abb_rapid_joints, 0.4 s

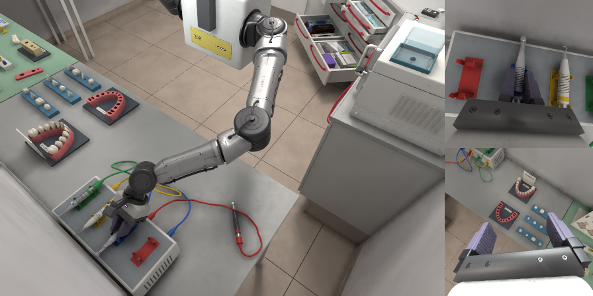R joints 55 117 -33 112 -44 63 -44, 347 -502 1294, 63 40 -67, 67 -72 19, 94. L joints 78 31 -91 65 -134 45 56, 774 242 934, 72 2 -69, 2 -100 0, 18. Torso joints 336. Base. Camera 828 646 1688, -49 -38 -79, -63 78 1
T_ROB_R: MoveAbsJ [54.8,116.9,-32.8,111.7,-43.6,63.2,-43.5], vmax, fine, tool0;
T_ROB_R: g_MoveTo 94.0;
T_ROB_L: MoveAbsJ [77.6,30.5,-91.4,64.9,-134.1,44.9,55.6], vmax, fine, tool0;
T_ROB_L: g_MoveTo 17.6;
Set_torso [336.3];
Set_base [0.0,0.0,0.0];

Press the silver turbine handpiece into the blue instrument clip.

T_ROB_R: MoveAbsJ [54.8,116.9,-32.9,111.7,-43.6,63.1,-43.5], vmax, fine, tool0;
T_ROB_L: MoveAbsJ [77.8,30.4,-91.4,64.7,-133.0,45.3,54.8], vmax, fine, tool0;
T_ROB_L: g_MoveTo 33.6;
Set_base [0.2,0.1,0.0];
